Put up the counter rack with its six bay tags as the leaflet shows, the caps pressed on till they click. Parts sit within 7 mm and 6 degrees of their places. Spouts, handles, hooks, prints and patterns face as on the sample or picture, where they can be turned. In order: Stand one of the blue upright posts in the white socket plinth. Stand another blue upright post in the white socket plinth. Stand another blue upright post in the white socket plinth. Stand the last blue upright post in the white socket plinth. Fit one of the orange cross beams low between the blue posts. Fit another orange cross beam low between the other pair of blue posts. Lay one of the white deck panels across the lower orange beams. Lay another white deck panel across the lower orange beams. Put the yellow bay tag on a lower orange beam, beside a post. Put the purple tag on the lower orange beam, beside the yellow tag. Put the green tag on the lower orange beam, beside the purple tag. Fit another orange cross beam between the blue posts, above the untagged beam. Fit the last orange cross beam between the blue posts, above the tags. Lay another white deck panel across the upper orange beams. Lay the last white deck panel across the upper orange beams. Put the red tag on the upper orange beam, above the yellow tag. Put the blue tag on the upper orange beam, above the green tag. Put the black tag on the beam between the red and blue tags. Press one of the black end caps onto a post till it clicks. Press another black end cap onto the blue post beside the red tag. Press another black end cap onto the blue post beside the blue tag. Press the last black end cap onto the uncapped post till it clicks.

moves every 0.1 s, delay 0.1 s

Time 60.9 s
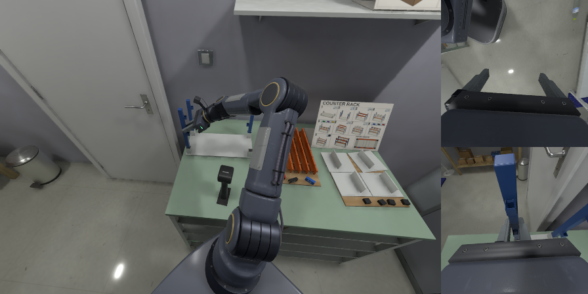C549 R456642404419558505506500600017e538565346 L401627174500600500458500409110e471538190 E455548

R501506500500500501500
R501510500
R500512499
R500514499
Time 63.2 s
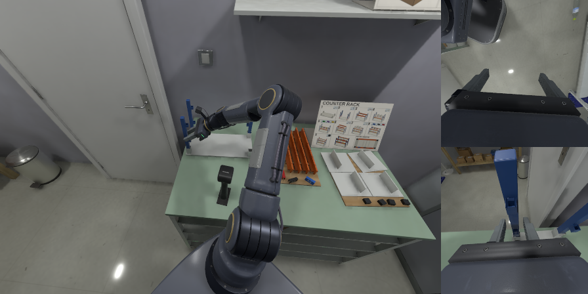C549 R456654404418557505506500600038e540571350 L401627174500600500458500409110e471538190 E455548

R520485498
R527483498500502500500
R532486498500504499500
R536492500499508498500
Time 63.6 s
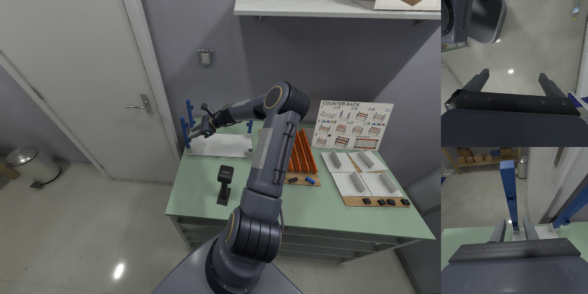C549 R465648403418558506508500600038e544566345 L401627174500600500458500409110e471538190 E455548

R539498502498512498500
R542504503497515498489
R543508504497517498500
R544509504496518497500
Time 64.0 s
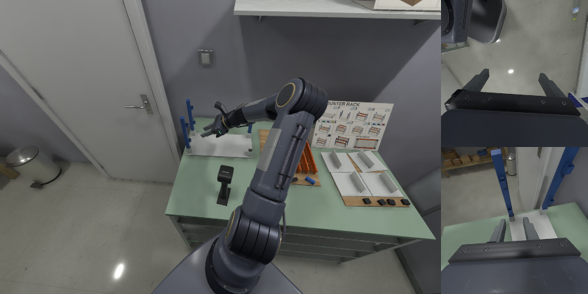C549 R482648405423560519526503597038e549561338 L401627174500600500458500409110e471538190 E455548

R545509504496519497500
R546509504497519497500e511493486
R545510503497518497500e510495488
R546509503496518497500e507495489
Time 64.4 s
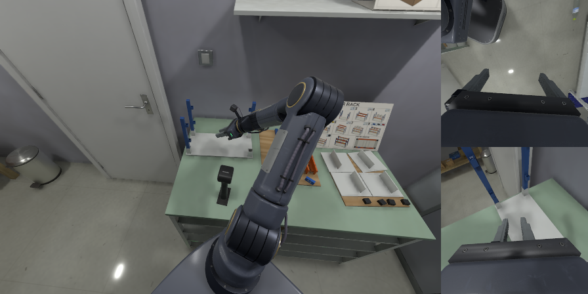C549 R501653407433565536551506586027e553558332 L401627174500600500458500409110e471538190 E455548

R545509503496518497500
R546509503497518497500
R545509503497518496500
R545509503497519496500
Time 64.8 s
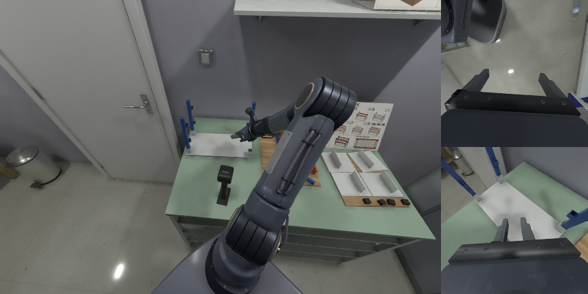C548 R523657408449570550574507566027e555556329 L401627174500600500458500409110e471538190 E455548

R546510503496519497500
R547510502496519497500
R547509502497519497500
R546508502497518497500
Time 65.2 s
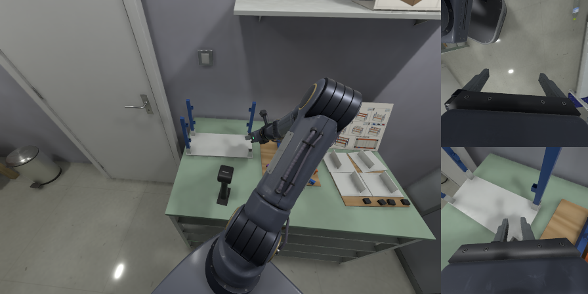C549 R540661409465574557588507546027e556556328 L401627174500600500458500409110e471538190 E455548

R547509502497519497500
R545509502497518497500
R546509501496518497500
R547509501496518496500
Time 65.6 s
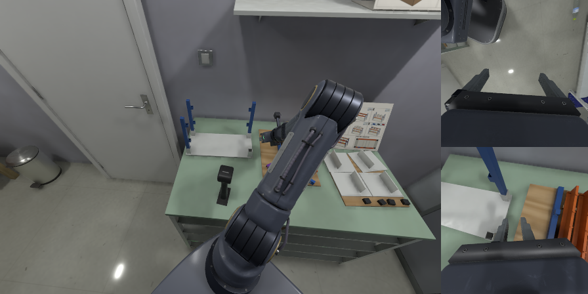C548 R560665410484578560598505521027e557558329 L401627174500600500458500409110e471538190 E455548

R546509501497519496500
R540510501497516497500
R531512503498512498500
R517513503499507499500
